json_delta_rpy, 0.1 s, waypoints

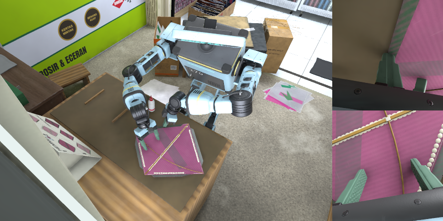R 637 -40 24, 9 38 -92, 98 -22 0, 80. L 494 -44 25, 19 -24 -95, 78 63 0, 0. Base. Camera 1151 362 1034, -56 -34 -75, -53 85 1

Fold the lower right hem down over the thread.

{"right": {"position": {"x": -0.2, "y": -0.2, "z": -4.9}, "rotation": {"roll": -0.3, "pitch": 0.1, "yaw": 0.1}}, "left": {"position": {"x": 2.9, "y": 1.2, "z": 1.8}, "rotation": {"roll": 0.1, "pitch": -0.2, "yaw": -0.1}}, "base": {"forward": -0.2, "left": 0.5, "turn_left": 0.0}}
